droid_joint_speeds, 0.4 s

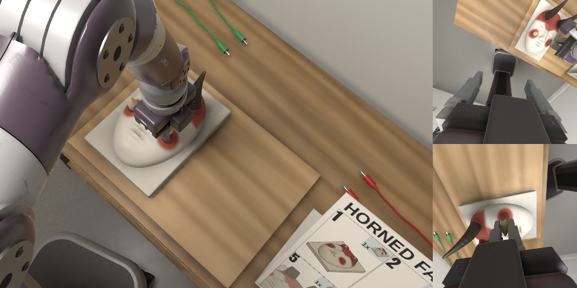R joints -2 36 34 89 0 21 108, 444 -176 133, -1 0 -100, -96 29 1, 17. L joints -28 -2 28 104 0 50 28, 348 39 364, 0 0 -100, 0 -100 0, 94. Torso joints 886. Base. Camera 194 -343 857, 34 10 -94, 42 -91 6

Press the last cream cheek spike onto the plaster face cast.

[-0.01, 0.15, 0.03, -0.10, 0.00, -0.08, 0.01, 1.00, 0.00, 0.00, 0.00, 0.00, 0.00, 0.00, 0.00, 0.00, 0.000, 0.000, 0.000, 0.000]
